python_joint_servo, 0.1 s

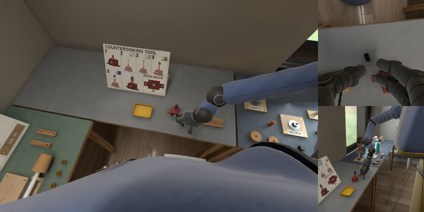R joints 64 53 -115 132 -43 -52 82, 444 -189 61, 27 14 -95, 38 89 24, 16, tips 0 -20 176, 15 19 178, -15 18 178. Torso joints 920. Camera 118 -13 916, 46 -3 -89, -7 -100 0
arm.servo_j([1.124, 0.918, -2.005, 2.298, -0.754, -0.906, 1.440])
arm.gripper.move(0.016)
arm.move_thumb(0.000, -0.020, 0.176)
arm.move_index(0.015, 0.019, 0.178)
arm.move_middle(-0.015, 0.018, 0.178)
torso.move(0.920)

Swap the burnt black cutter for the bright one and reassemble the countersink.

arm.servo_j([1.111, 0.931, -2.003, 2.292, -0.710, -0.905, 1.393])
arm.gripper.move(0.017)
arm.move_thumb(0.000, -0.021, 0.177)
arm.move_middle(-0.015, 0.019, 0.178)
